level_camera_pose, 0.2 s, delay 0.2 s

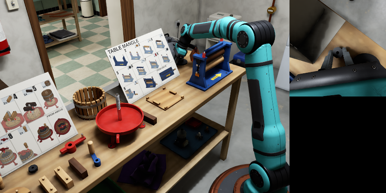R 150 735 1478, -41 91 -4, -10 0 100, 31. Base. Camera 765, -2 55 84, 100 4 0
R537684620459591496490500600031 B500500500

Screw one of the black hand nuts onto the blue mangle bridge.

R551662622459591494486500599000
